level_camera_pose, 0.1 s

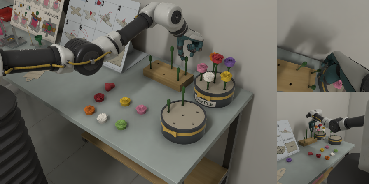R 156 600 995, 0 100 0, 84 0 55, 15, tips 15 26 125, 15 68 126, 7 43 74, -10 40 66, -21 39 60. Base. Camera 725, -3 61 79, 100 5 0
R539650499500600500584500555015t500500500i500500500m500500500r500500500l500500500 B500500500

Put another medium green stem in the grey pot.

R539653499500600500584500555007t500505500i500494500m500500499r500500499l500500499
